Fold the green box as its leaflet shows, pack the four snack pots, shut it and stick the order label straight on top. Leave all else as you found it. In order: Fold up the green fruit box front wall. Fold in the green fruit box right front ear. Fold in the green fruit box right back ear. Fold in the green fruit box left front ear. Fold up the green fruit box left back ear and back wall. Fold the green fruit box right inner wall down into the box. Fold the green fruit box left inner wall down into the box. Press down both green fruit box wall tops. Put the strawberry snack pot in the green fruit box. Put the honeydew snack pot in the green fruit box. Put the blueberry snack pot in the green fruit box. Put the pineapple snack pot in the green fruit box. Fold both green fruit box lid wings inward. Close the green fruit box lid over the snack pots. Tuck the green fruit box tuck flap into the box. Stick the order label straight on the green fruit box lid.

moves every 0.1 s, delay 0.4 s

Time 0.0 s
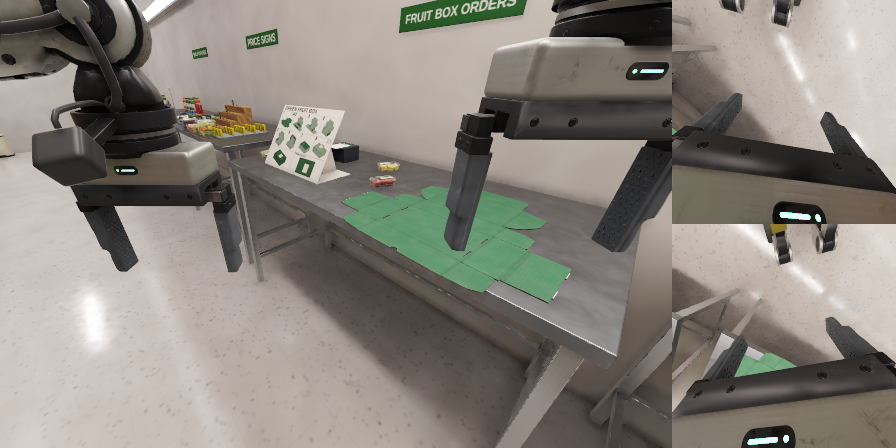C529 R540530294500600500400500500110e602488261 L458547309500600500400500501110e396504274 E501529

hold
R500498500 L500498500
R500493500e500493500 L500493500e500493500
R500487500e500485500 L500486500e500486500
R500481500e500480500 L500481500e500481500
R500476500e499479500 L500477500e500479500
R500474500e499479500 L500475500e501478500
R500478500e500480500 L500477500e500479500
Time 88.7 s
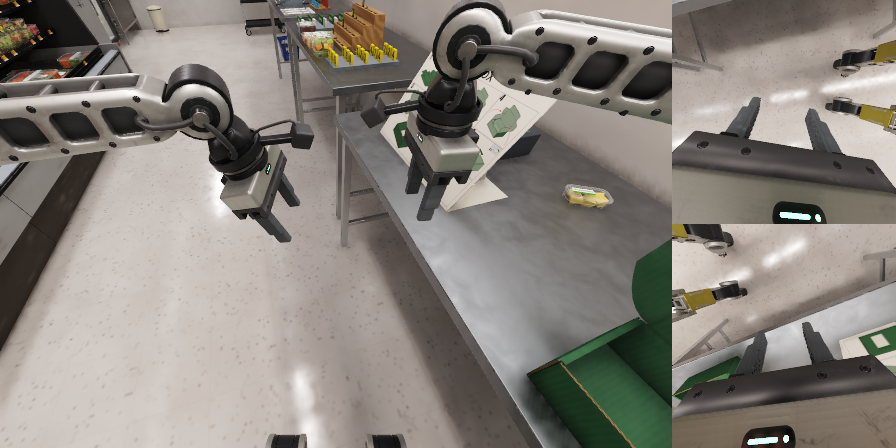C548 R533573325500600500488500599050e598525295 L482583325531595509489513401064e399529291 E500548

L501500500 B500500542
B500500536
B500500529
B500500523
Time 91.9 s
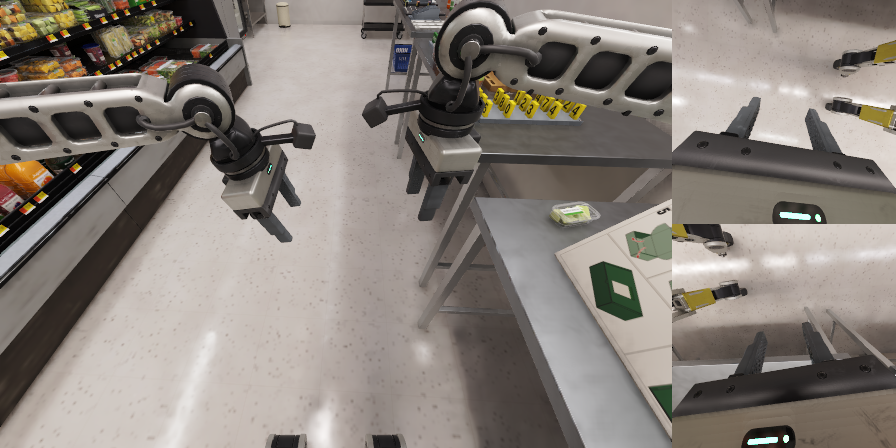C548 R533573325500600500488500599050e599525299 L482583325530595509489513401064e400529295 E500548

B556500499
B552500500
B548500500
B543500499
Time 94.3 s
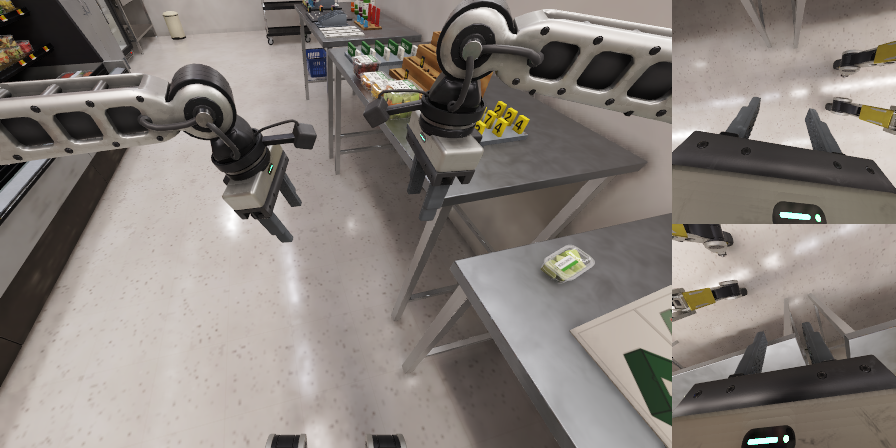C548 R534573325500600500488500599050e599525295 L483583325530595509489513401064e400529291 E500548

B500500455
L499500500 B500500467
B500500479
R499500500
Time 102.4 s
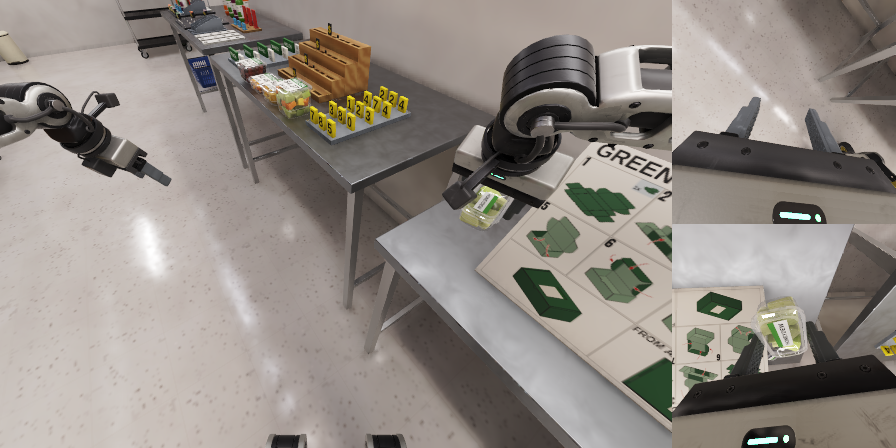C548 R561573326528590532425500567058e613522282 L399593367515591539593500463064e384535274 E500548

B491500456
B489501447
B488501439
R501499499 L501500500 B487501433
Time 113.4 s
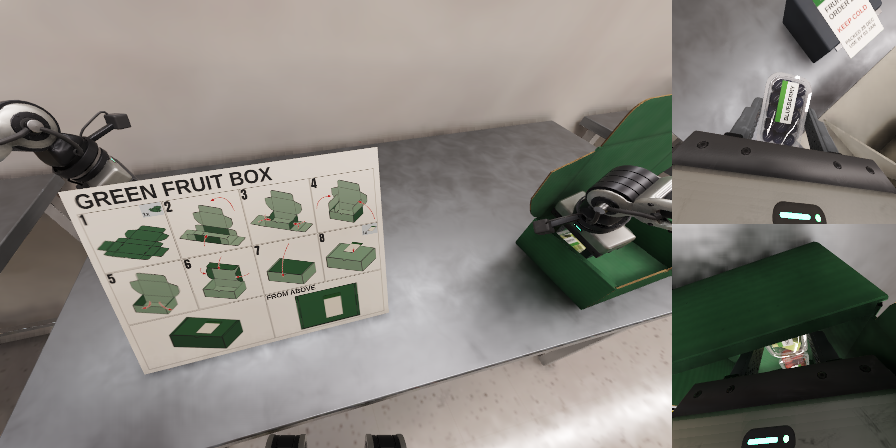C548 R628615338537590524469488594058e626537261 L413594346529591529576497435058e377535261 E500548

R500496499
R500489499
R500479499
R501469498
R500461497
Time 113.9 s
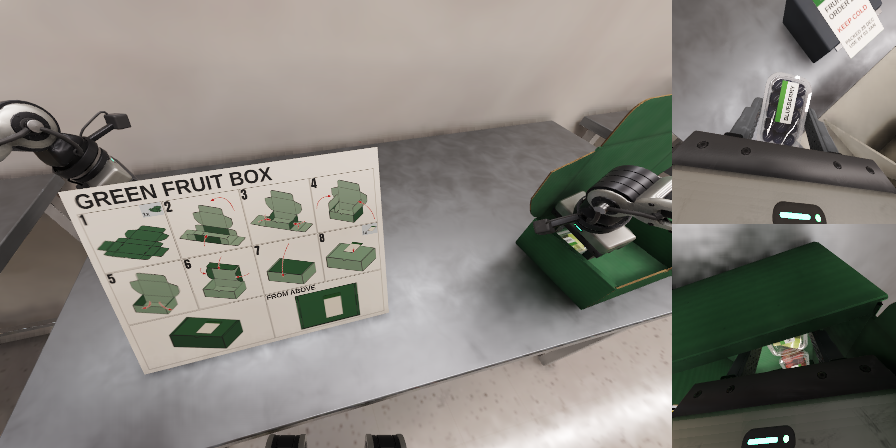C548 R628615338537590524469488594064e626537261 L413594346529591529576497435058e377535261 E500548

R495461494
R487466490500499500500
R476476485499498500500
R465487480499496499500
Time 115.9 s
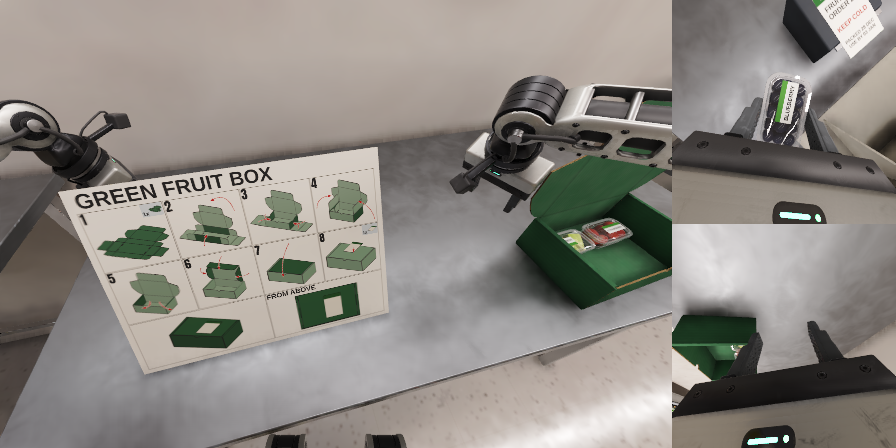C548 R576587345531590530435497576064e614528282 L413593346529591529576497435058e377535261 E500548

R519508537500496500500
R514506525500497499500
R509503514
R505501506501499500500
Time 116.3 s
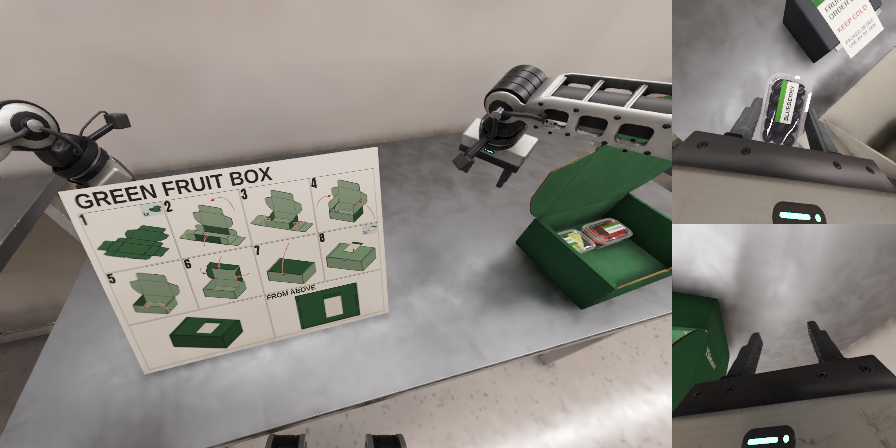C548 R583591369529591531427500568064e606531290 L413593346529591529576497435058e377535261 E500548

hold
hold
hold
B500500504
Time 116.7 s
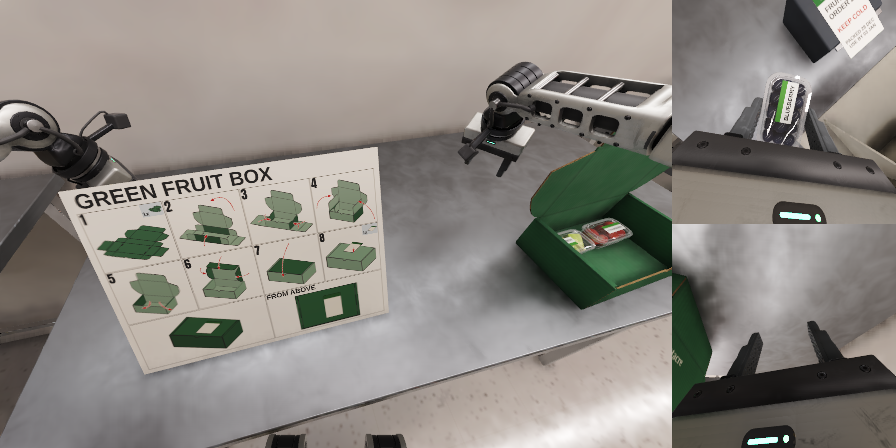C548 R588593378528591531424500566064e599533295 L413594346529591529576497435058e377535261 E500548

B500500516
B500500532
R498499500 L498500499 B500500547
R497499501 B500500558
B500500565
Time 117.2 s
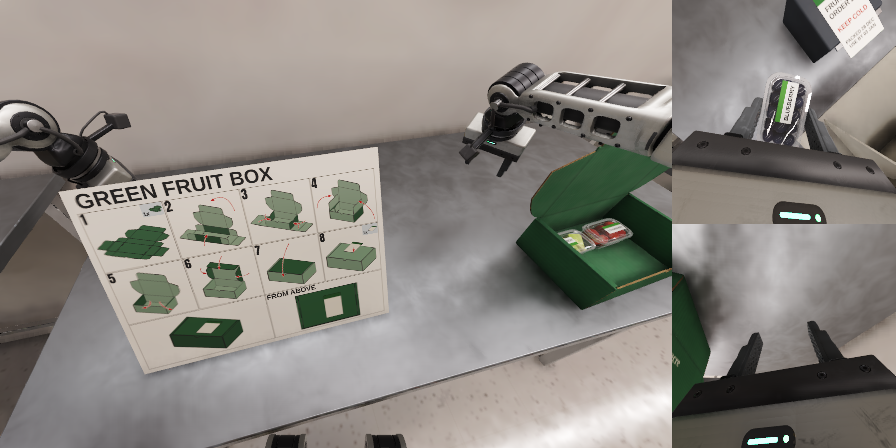C548 R588593378527591532424500565064e599533294 L413593346529591529576497435058e377535261 E500548

B499500567
B499500564
B500500556
B501500544
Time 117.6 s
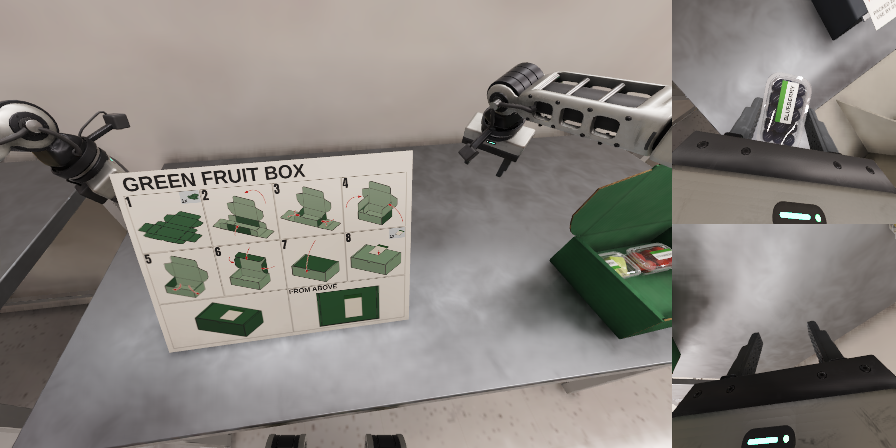C548 R588593379527591532424500565064e597533297 L413594346529591529576497435058e376535258 E500548

R501501500 B500500529
R502501499 B500500513
R503500498 L501499500
hold
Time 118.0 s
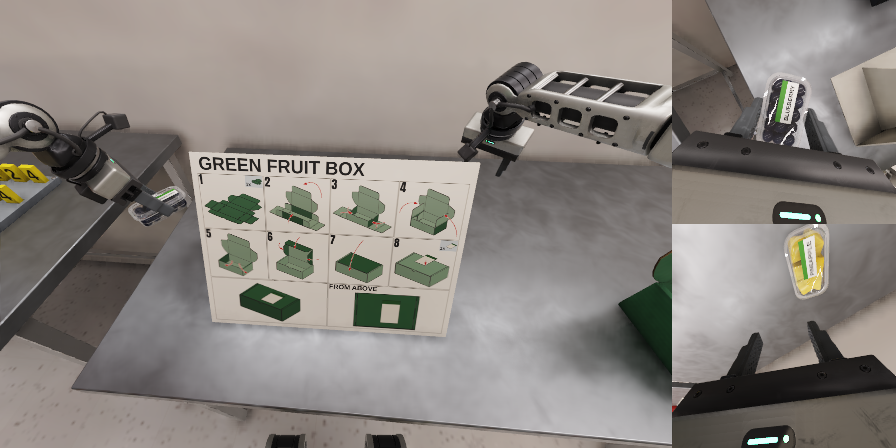C548 R587593379528591532424500565064e599533295 L413594346529591529576497435058e377535261 E500548

L501500501
hold
hold
hold
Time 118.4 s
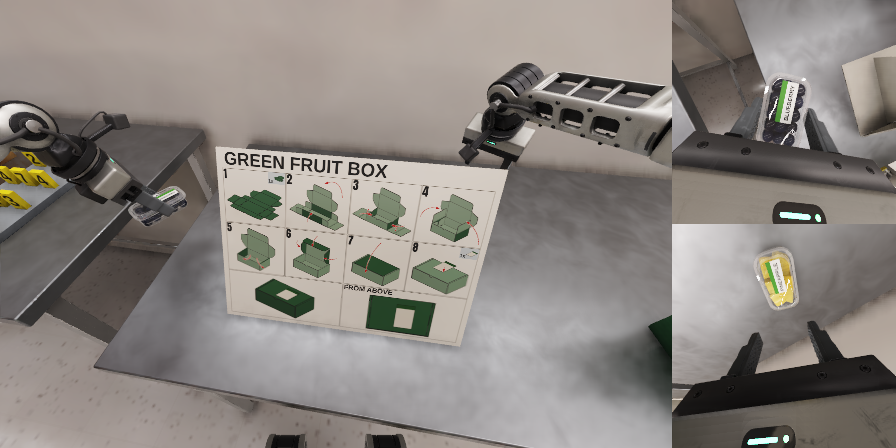C548 R588593378528591532424500565064e600533295 L413593346529591529576496435058e377535261 E500548

R497501497500500500508
R492503494500500500518
R489508491
R488513490
R491514492
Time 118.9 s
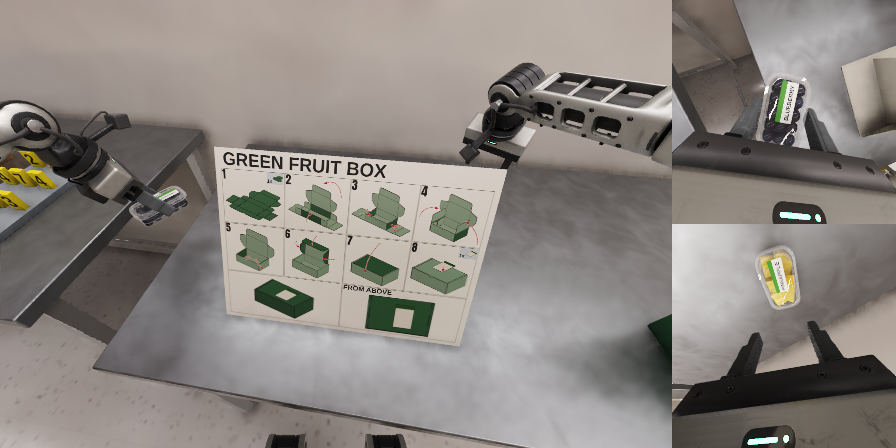C548 R588593378527591532424500565064e600533294 L413594346529591529576497435058e377535261 E500548

R495512496
R498507498
hold
hold
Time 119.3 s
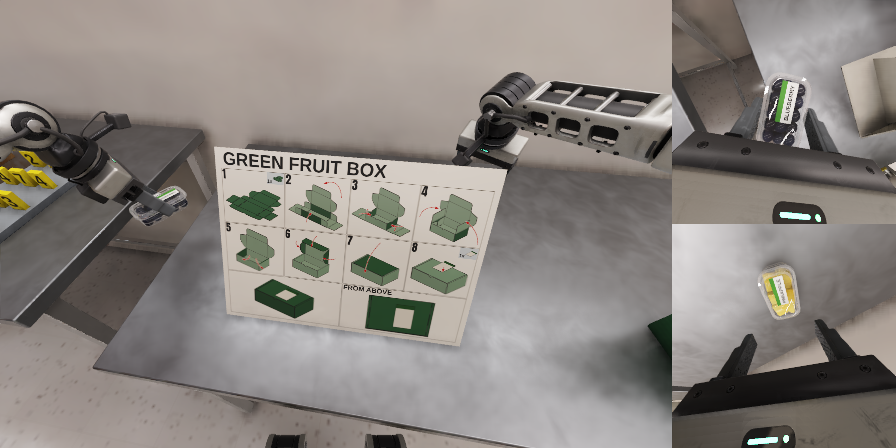C548 R584597375527591532424500565082e601534294 L413594346529591529576497435058e377535261 E500548

R500505500500500500497
R499512501500499500500
R499520503500498500497
R500526504500498500500
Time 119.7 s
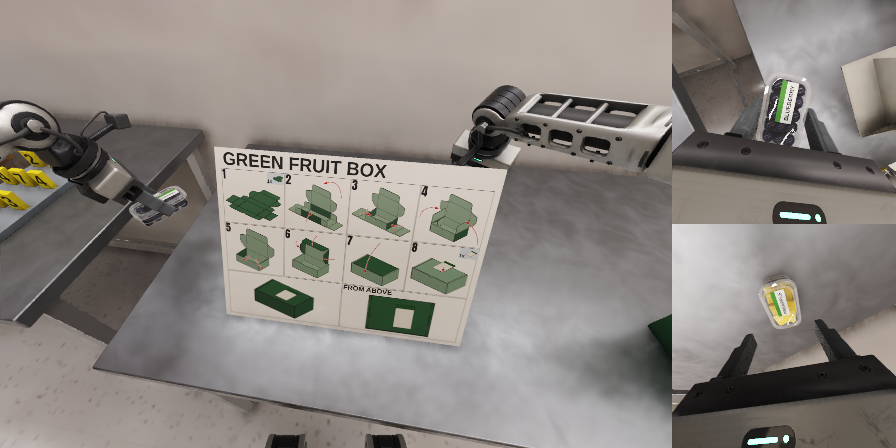C548 R582600374527591532424500565082e601535294 L413594346529591529576497435058e377535261 E500548

R502528503500499500497
R502525503
R502518502
R501512501
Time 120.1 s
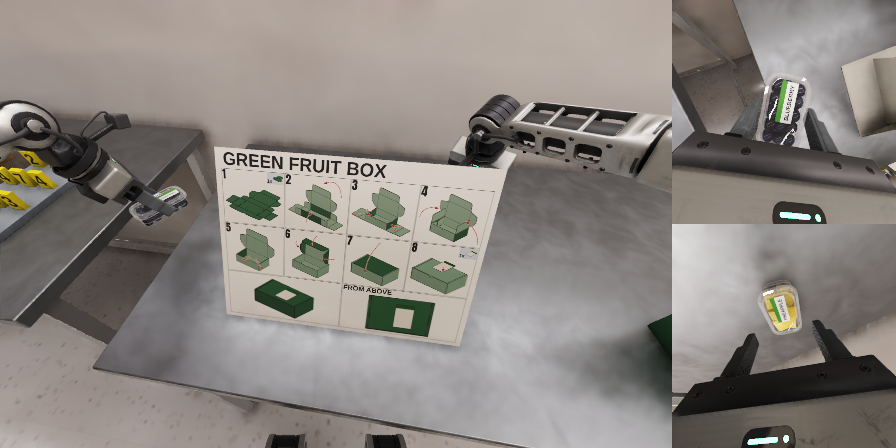C548 R582603374527591532424500565076e600537294 L413594346529591529576497435058e377535261 E500548

R501506501
hold
hold
R500499500500500500497
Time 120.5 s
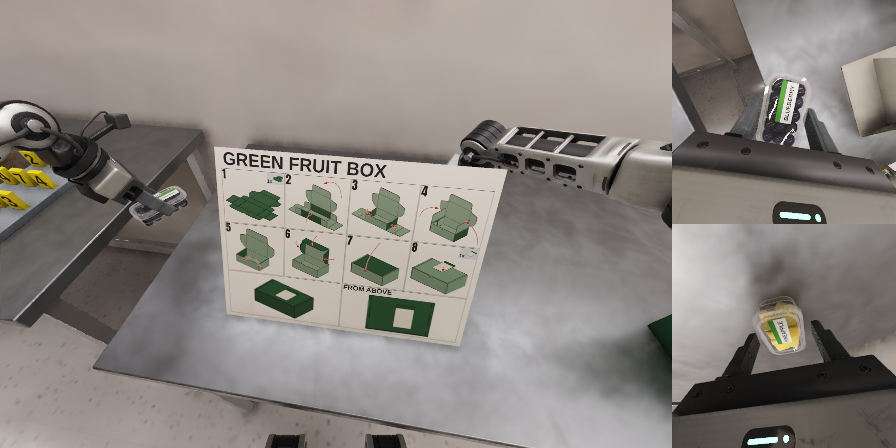C548 R583616375527591532423500564073e597543295 L413594346529591529576497435058e377535261 E500548

hold
R500500500500500500497
hold
R500500500500500500497
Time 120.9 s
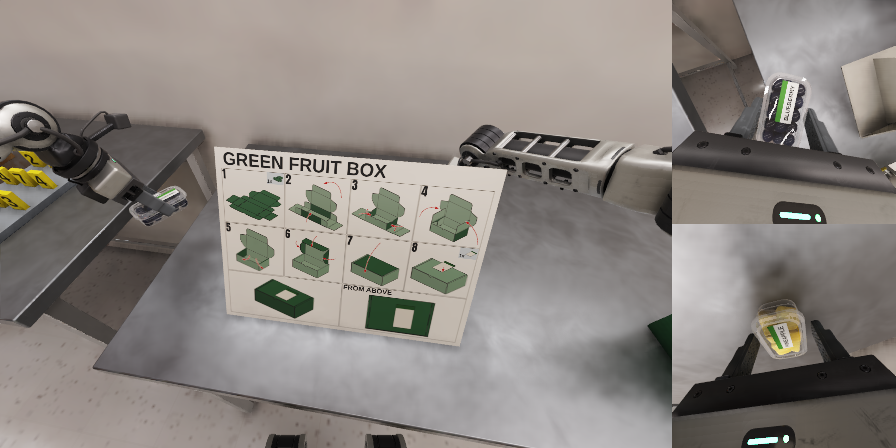C548 R583617376527591533423500563073e596544295 L413594346529591529576497435058e377535261 E500548

hold
R500500500500500500497
hold
R500500500500500500497
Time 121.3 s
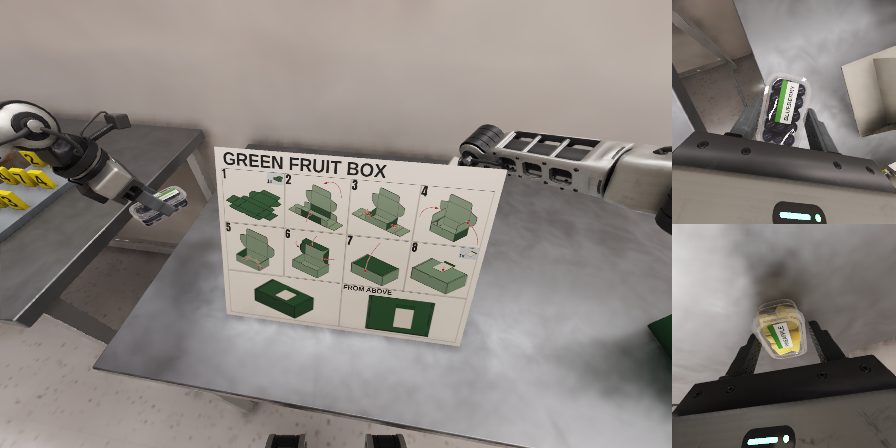C548 R583617376527591533423500563067e596544295 L413594346529591529576497435058e377535261 E500548

hold
R500500500500500500497
hold
hold
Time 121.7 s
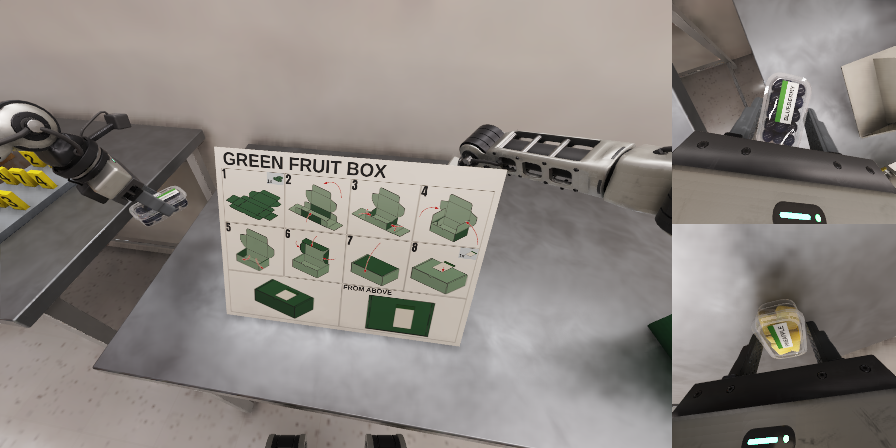C548 R583617376527591533423500564061e596544295 L413594346529591529576497435058e377535261 E500548

hold
R500495500
R500488499
R502479497
R505473492
R511474482500501500500
R517478472500502500500
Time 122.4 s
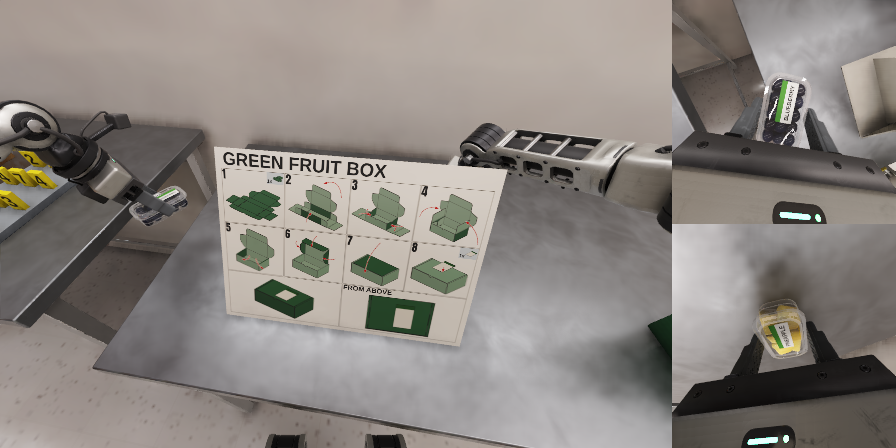C548 R583616376527591533423500564058e596543295 L413594346529591529576496435058e377535261 E500548

R521481464499503499500
R522481459499504499500
R520480457499504500500
R518480456499504500500
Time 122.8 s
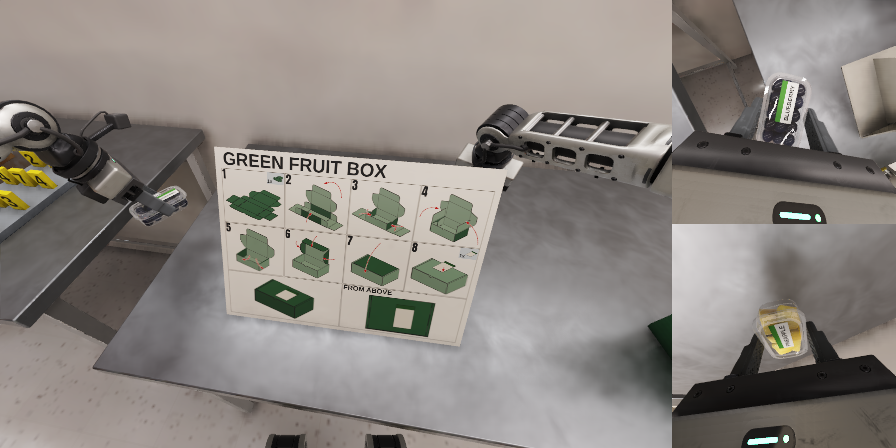C548 R587605370527591532423500564058e603538292 L413594346529591529576496435058e377535261 E500548

R514478456499504500500
R510476456499504500500
R504474456499505500500
R499473456499505500500
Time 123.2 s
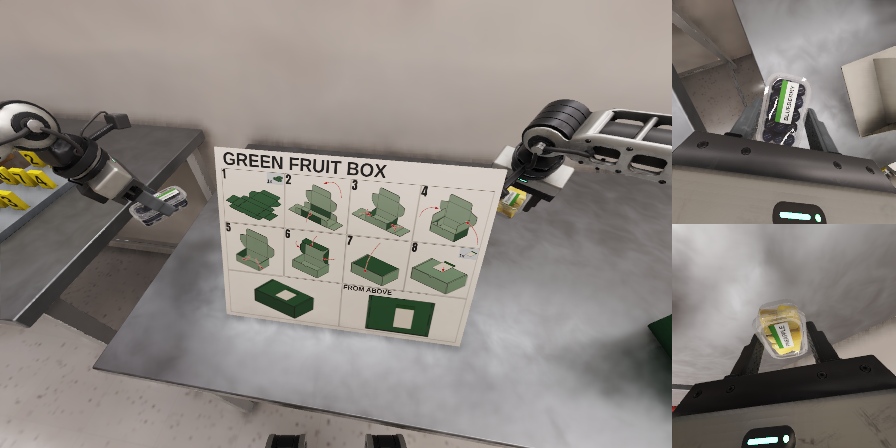C548 R596596352529591530427501568058e617533278 L413594346529591529576496435058e377535261 E500548

R493472458499505499500
R488471460499506499500
R482471463499507500500
R477473465498507500500
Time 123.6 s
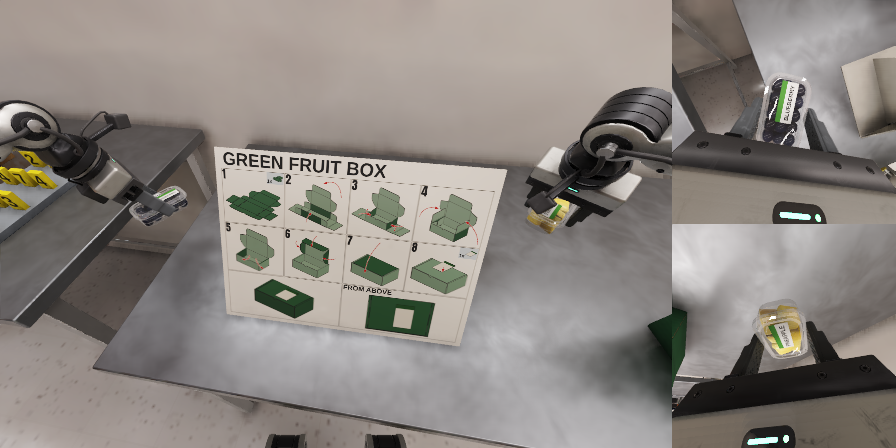C548 R599587335531591528431501572058e626530262 L413594346529591529576496435058e377535261 E500548

R472476468498508499500e495487513
R470480472498509499500
R476487479498508500500
R484494486499505500500
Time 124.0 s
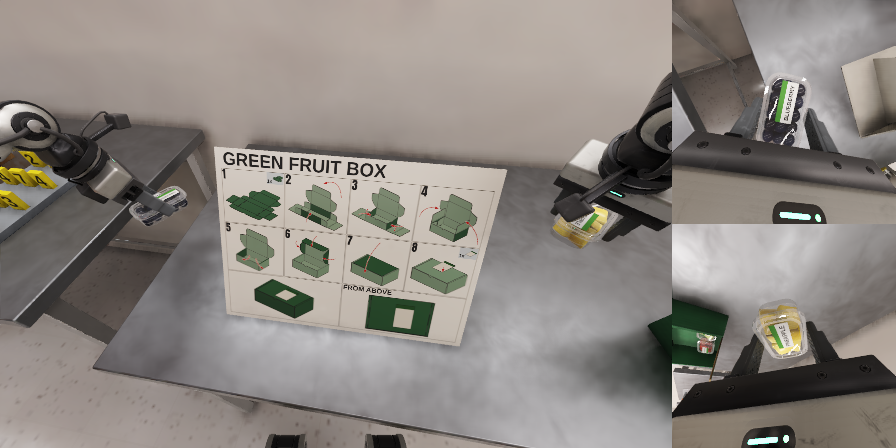C548 R593573315534591524438502579058e628528254 L413594346529591529576496435058e377535261 E500548

R492498493
R497499498499501500500
hold
R500500501
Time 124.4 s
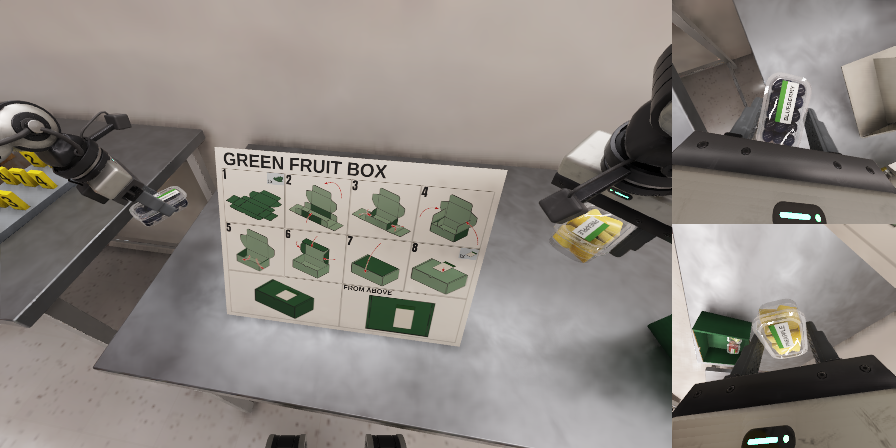C548 R583566305537591519447504584058e626524261 L413594346529591529576497435058e377535261 E500548

hold
hold
R499500500
R499501500
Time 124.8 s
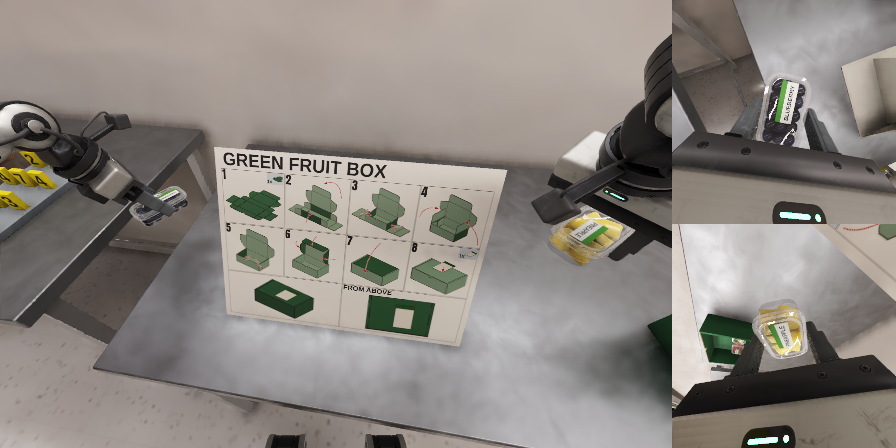C548 R581566303538591517449505586058e625523263 L413594346529591529576497435058e377535261 E500548

hold
R500500500
hold
hold
B496500500
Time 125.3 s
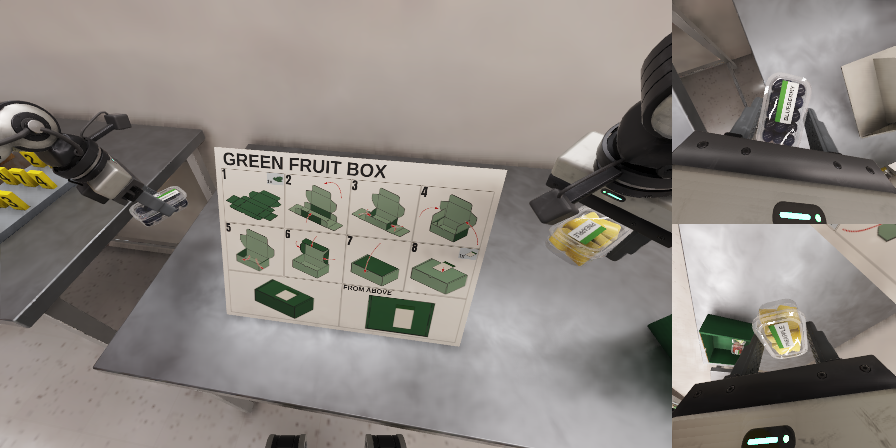C548 R581566304538591517449505586058e625523263 L413594346529591529576497435058e377535261 E500548

B486500500
B471500500
B457500500
R500499498501500500500 B447500500
R500499499 B443500500
B444500500
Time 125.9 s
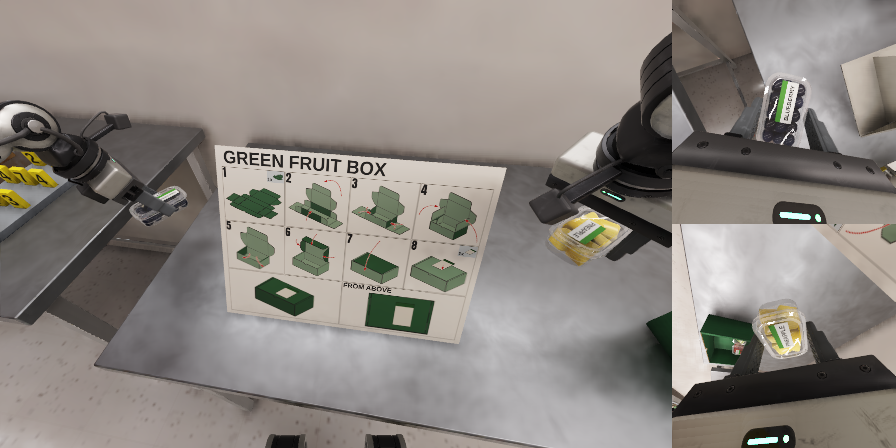C548 R581566303538591517449506586058e625523262 L413594346529591528576496435058e377535261 E500548

B449500499
B459500499
B473500500
B488500501
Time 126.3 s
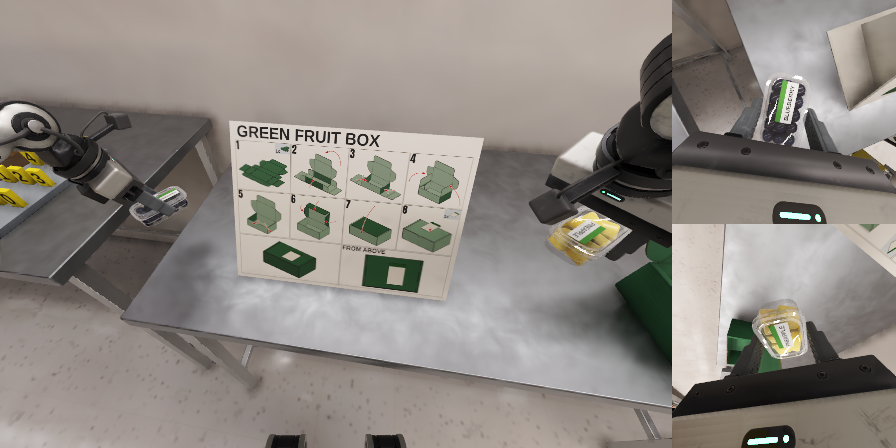C548 R581566304538591517449505586058e625523263 L413594346529591529576496435058e377535261 E500548

B498500503
B502500509
B501500517
B500500524
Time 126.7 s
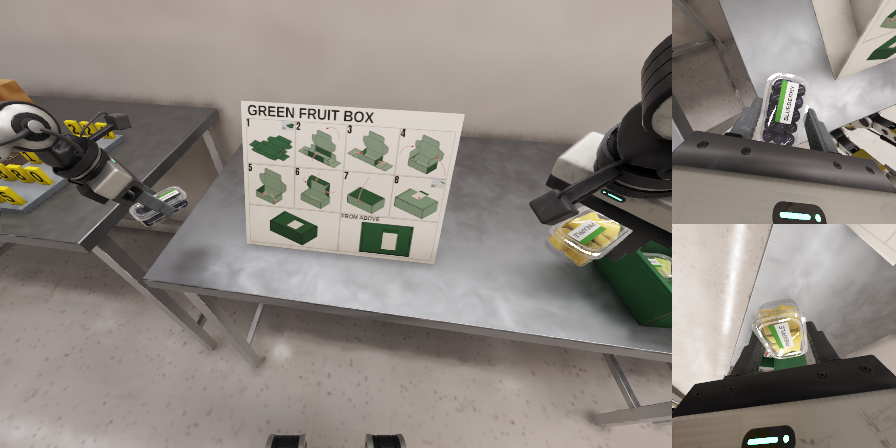C548 R581566304538591518449505586058e625523264 L413593346529591529576497435058e377536262 E500548

L499499499 B499500531
B499500539
R499500500 B500500546
L499500499 B500500552
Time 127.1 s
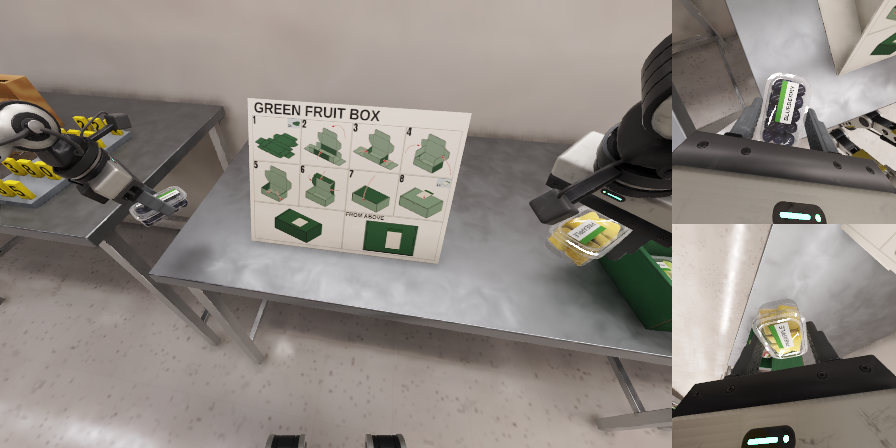C548 R581566304538591517449505586058e625523263 L413594346529591529576497435058e377535261 E500548

B500500557
R500499500 B500500562
B500500567
B500500572
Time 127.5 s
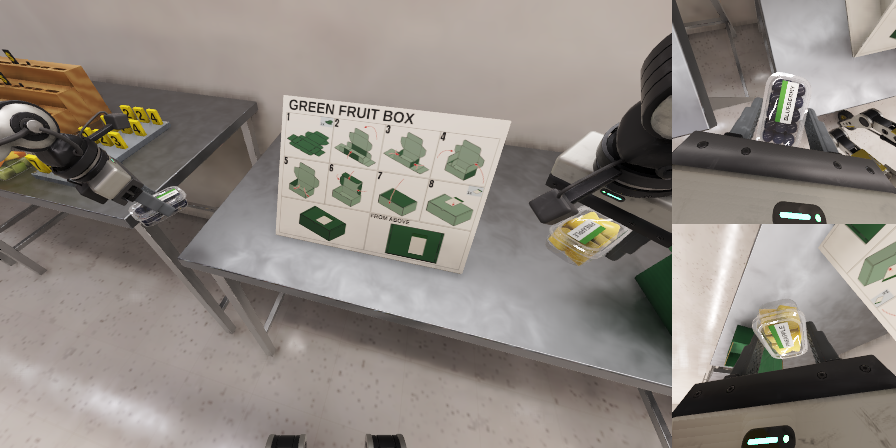C548 R581566304538591517449505586058e625523263 L413594346529591529576497435058e377535261 E500548

R499500500500499500500 B500500575
B500500578
L499500500 B500500580
B500500581
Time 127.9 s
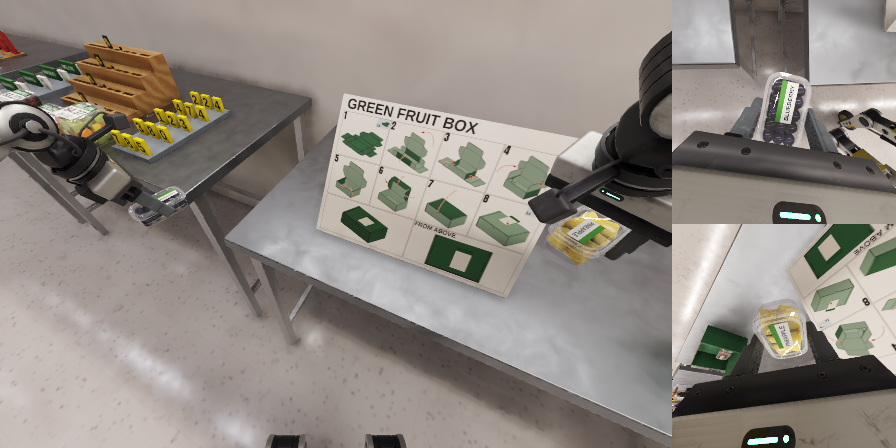C548 R581566304538591517449505586058e625523263 L413594346529591529576497435058e377535261 E500548

B500500582
B500500582
B500500581
B500500580
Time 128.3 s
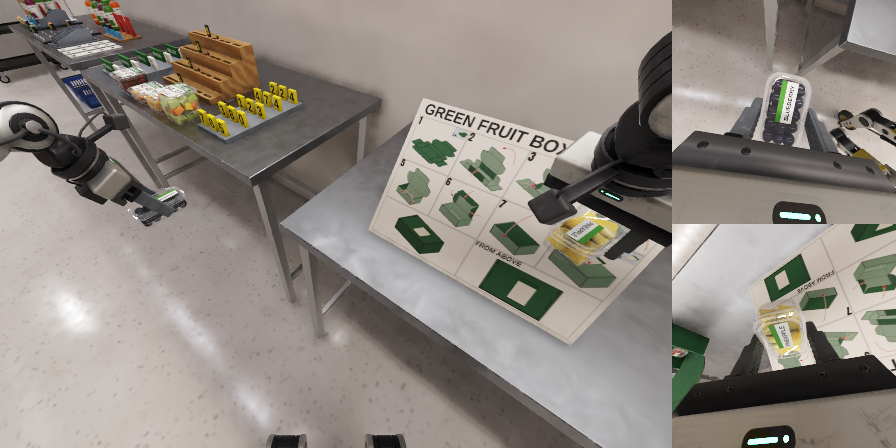C548 R580566304538591517448505585058e625523263 L413594346529591529576497435058e377535261 E500548

B500500578
B500500575
B500500572
B500500568
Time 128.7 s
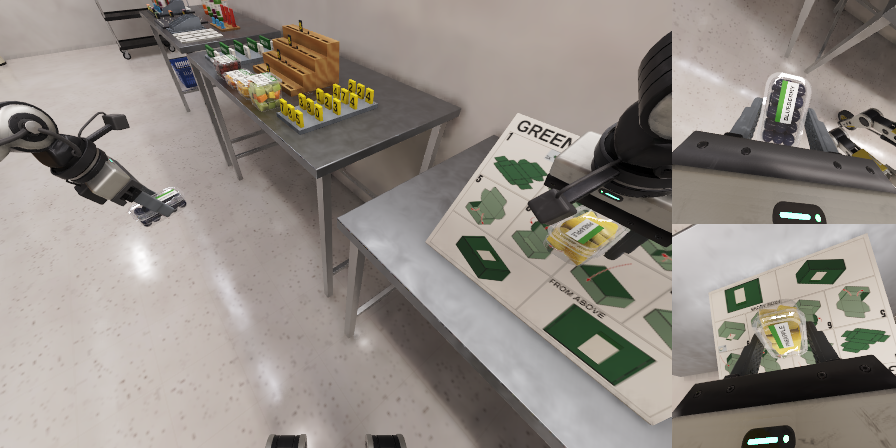C548 R580566304538591517448505585058e625523263 L413594346529591529576497435058e377535261 E500548

B500500563
L501499500 B500500557
B500500552
B500500546
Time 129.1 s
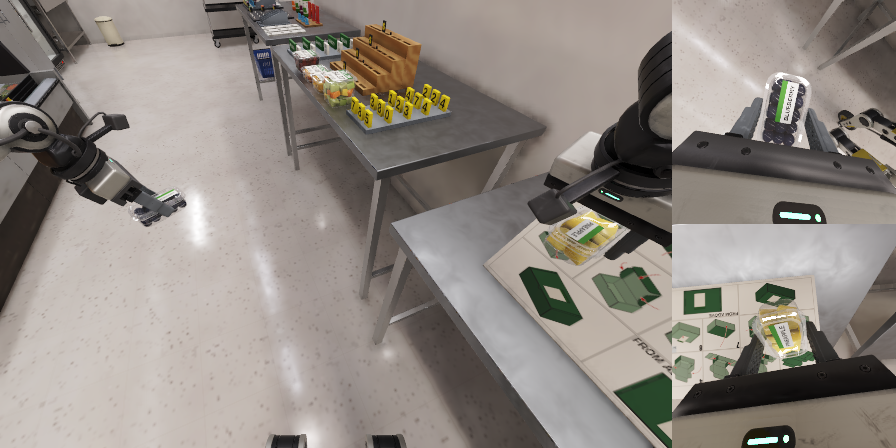C548 R580566304538591517448505585058e624523267 L413594346529591529576496435058e376535257 E500548

R501500499 B500500539
B500500532
L501500500 B500500525
B500500517
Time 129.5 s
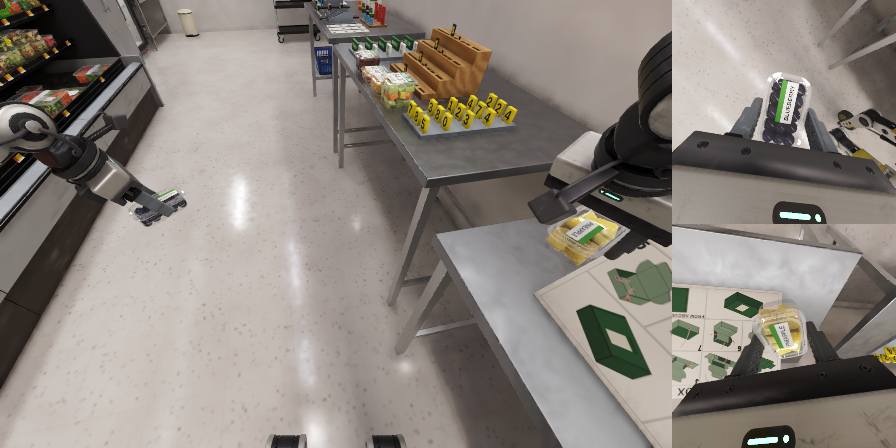C548 R580566304538591517448505585058e624523266 L413594346529591529576496435058e376535258 E500548

R501499500500501500500 L501500501 B500500509
B499500503
B495500500
B489500500
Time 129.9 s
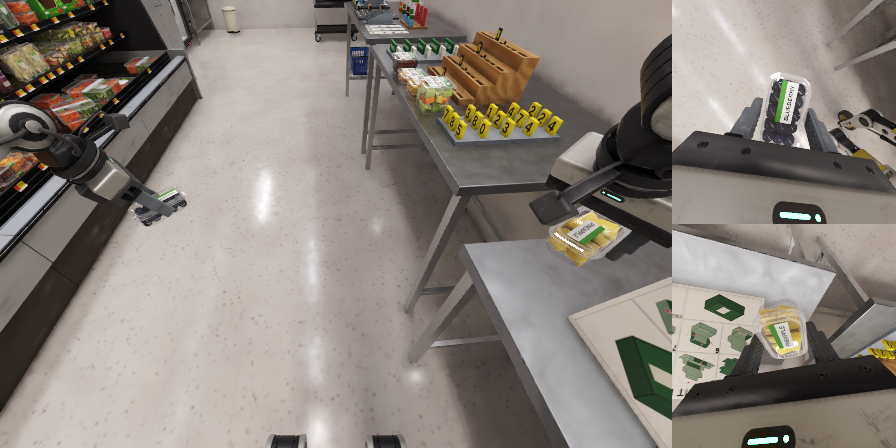C548 R581566304538591518448505585058e625523263 L413594346529591529576497435058e377535261 E500548

B483500500
B477500500
B470500500
B464500500
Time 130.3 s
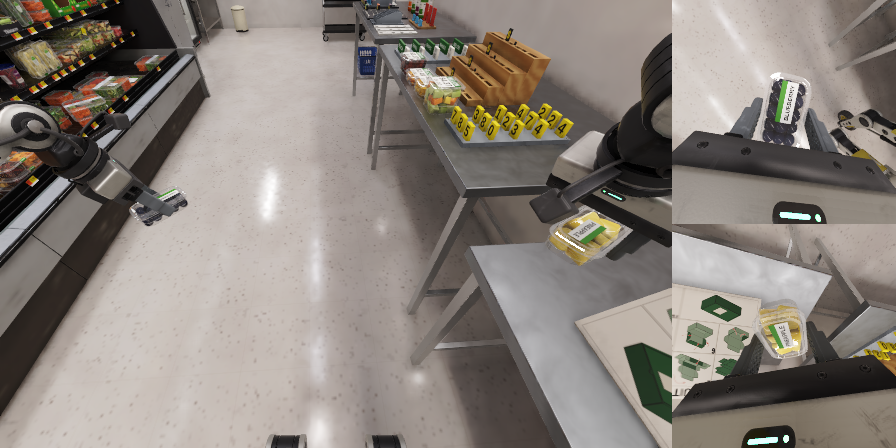C548 R581566304538591517449505586058e625523263 L413594346529591529576496435058e377535261 E500548

B459500500
B454500500
B450500500
B445500500
